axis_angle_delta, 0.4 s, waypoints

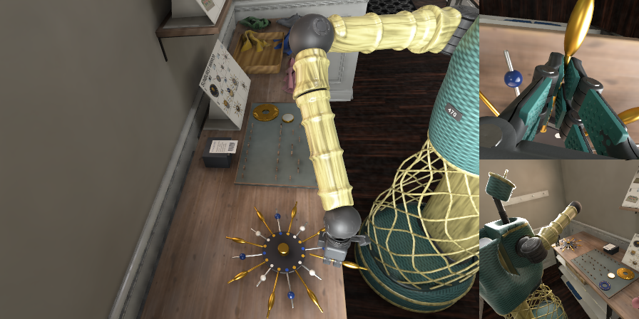R 626 214 66, 0 -1 -100, 52 86 -1, 4. Camera 869 554 966, -4 -68 -73, -97 20 -13

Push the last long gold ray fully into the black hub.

position: 0.7 -0.1 -2.6; rotation: 0.32 -0.53 0.78 0.7; gripper: 0.0
